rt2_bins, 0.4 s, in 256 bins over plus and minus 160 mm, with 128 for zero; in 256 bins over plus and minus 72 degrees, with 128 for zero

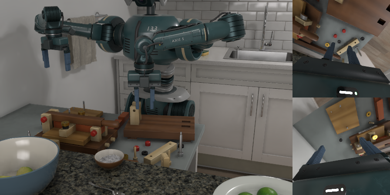R 419 -221 251, -1 0 -100, 0 100 0, 110. L 445 217 165, 0 0 -100, -52 85 0, 39. Base. Camera 1353 774 543, -81 -49 -31, -52 86 -1

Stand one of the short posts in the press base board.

0 128 128 128 128 128 128 0 179 186 124 128 129 140 165 128 128 128
